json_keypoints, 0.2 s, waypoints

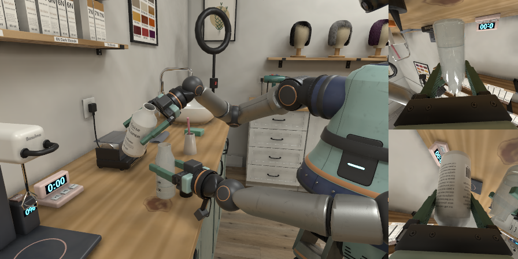R 494 -440 208, 85 -1 -53, -30 82 -49, 70. L 458 -343 134, 23 -97 0, 97 23 -1, 53. Camera 730 231 411, -53 -81 -27, -84 55 1
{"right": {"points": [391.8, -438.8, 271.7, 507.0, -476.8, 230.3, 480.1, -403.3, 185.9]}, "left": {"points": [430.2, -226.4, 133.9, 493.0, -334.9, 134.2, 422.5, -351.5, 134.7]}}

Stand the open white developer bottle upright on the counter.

{"right": {"points": [352.7, -453.4, 271.0, 465.4, -481.0, 219.2, 437.6, -408.4, 187.8]}, "left": {"points": [429.8, -226.1, 133.7, 489.2, -335.4, 134.0, 425.1, -350.4, 134.3]}}
